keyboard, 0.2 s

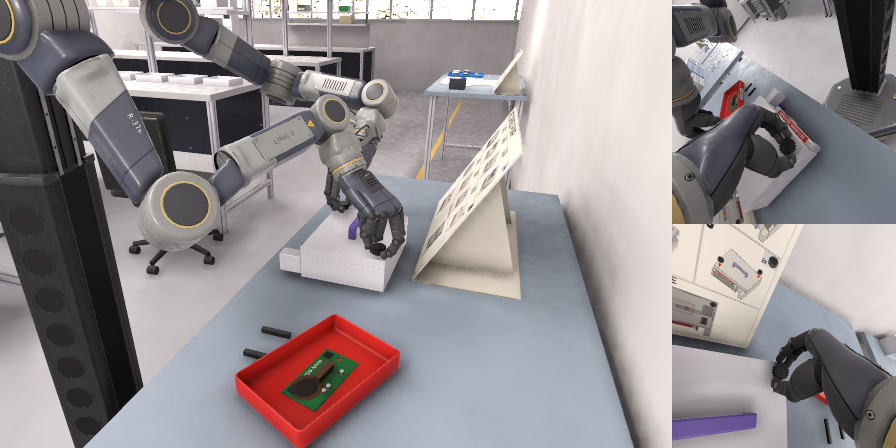R 78 362 701, 0 100 0, 75 0 -66, 24, tips 16 27 124, 24 66 125, 6 66 125, -10 43 56, -22 42 51. L 18 362 905, 0 100 0, 58 0 81, 24, tips 15 -27 124, 24 -67 125, 5 -66 125, -10 -43 56, -22 -41 51. Base. Camera 447, 0 42 91, 100 -1 0

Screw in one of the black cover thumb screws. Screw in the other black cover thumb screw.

R> a1 r1 w1 q24 z6 thumb 0 -1 0 middle 0 1 0 ring 0 -1 4 little 0 -2 4 L> q24 z4 thumb 0 1 0
